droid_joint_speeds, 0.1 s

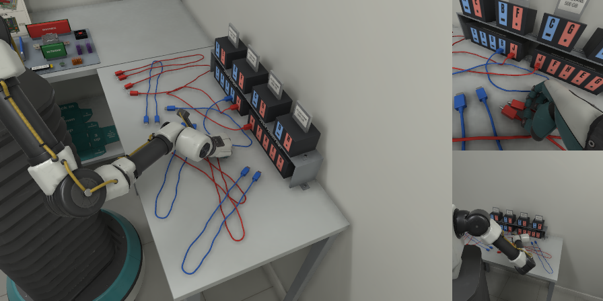R joints -12 38 95 38 -37 34, 420 -409 -4, 19 36 -91, 92 -40 3, 0, tips 17 37 105, 21 51 108, 6 44 71, -10 40 63, -21 39 57. Torso joints 452. Base. Camera -178 -843 825, 56 36 -75, 59 -81 6

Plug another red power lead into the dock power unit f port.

[-0.02, 0.04, 0.04, 0.01, -0.01, 0.04, 1.00, 0.000, 0.000, 0.000, 0.000, 0.000, 0.000, 0.000, 0.000, 0.000, 0.000, 0.000, 0.000, 0.000, 0.000, 0.000, 0.000, 0.000, 0.000, 0.00]
